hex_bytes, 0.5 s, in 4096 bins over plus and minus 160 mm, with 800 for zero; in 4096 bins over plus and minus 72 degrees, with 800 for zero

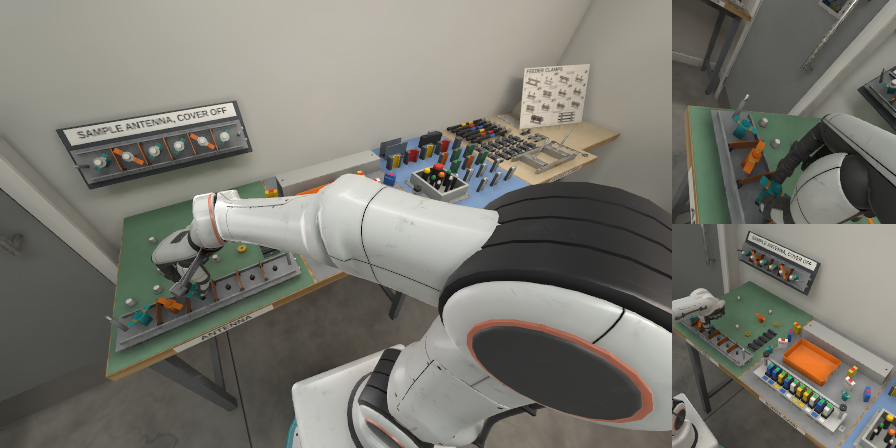R -337 530 320, -7 100 2, -95 -7 30, 3, tips 31 48 177, 30 86 180, 8 57 91, -14 54 84, -30 53 77. Base. Camera 611, 0 71 70, 100 0 0

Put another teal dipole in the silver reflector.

8028098797B27F976DFFF800800800800800800800800800800800800800800800800800800
